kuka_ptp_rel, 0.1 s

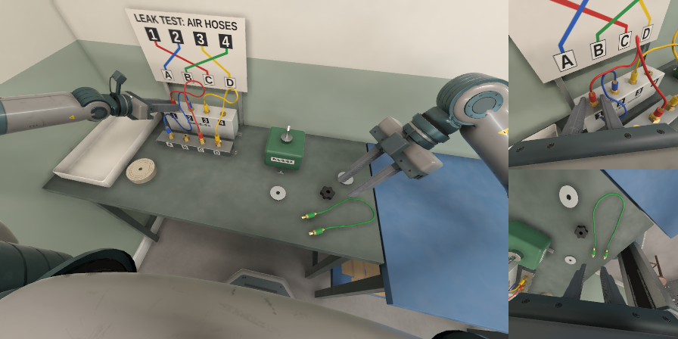R joints 54 47 -41 128 -76 99 139, 416 -167 981, -22 43 -87, -89 -45 0, 34. L joints 94 79 -115 106 -109 11 15, 678 450 937, 78 -35 -52, -41 -91 0, 34. Torso joints 687. Camera 126 16 1402, 57 12 -82, 20 -98 0

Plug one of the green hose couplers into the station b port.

R: PTP_REL {A1 -1.70, A2 -0.26, A3 -0.84, A4 0.49, A5 -2.13, A6 -0.94, A7 -0.38}
L: PTP_REL {A1 1.41, A2 2.08, A3 1.02, A4 2.18, A5 0.13, A6 2.90, A7 -0.13}
